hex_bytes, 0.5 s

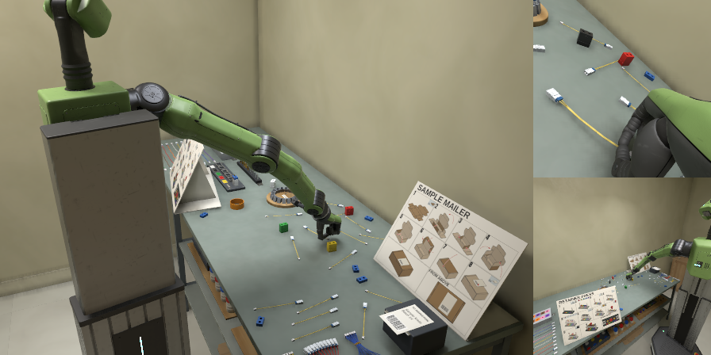R 202 898 1474, -4 100 3, 70 1 71, 0, tips 17 38 106, 19 51 108, 6 43 70, -10 40 63. Base. Camera 913, 0 41 91, 100 1 0

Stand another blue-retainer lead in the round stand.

8A0837459A7187E4AAFF8800800800800800800800800800800800800800800800
